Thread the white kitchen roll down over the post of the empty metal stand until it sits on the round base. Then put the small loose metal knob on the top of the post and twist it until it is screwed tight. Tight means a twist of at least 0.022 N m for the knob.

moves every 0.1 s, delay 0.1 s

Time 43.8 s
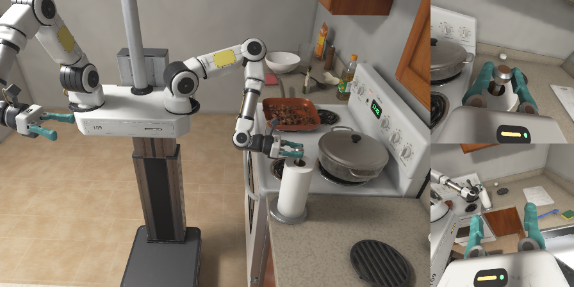C535 R407601413597519489490492401072e373547483 L572654460598507479479500402028e532593524

L499502501
hold
hold
hold
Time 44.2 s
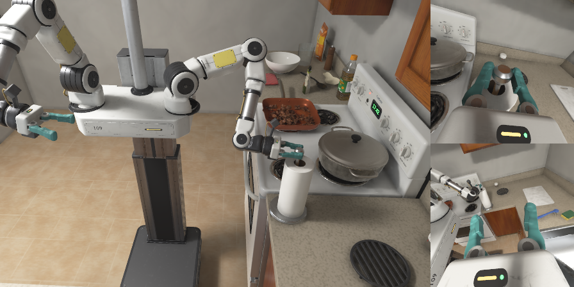C535 R407601413597519489490492401072e373547483 L572655459598507479479500402028e532594524

L498501501
L498503500500501499500
L499502500500507499500
L498500500500514500500
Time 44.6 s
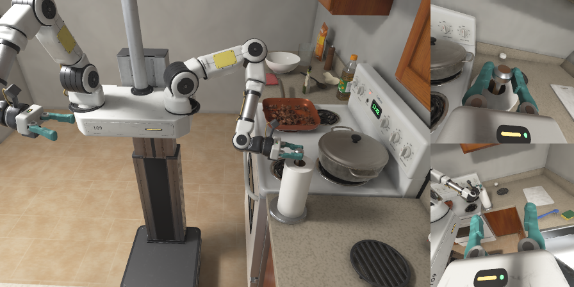C535 R407601413597519489490492401072e373547483 L572655459596506473473500404028e532594524

L498500500500518501500
L498500500500519500500
L498500500500519500500
L497500500500519500500
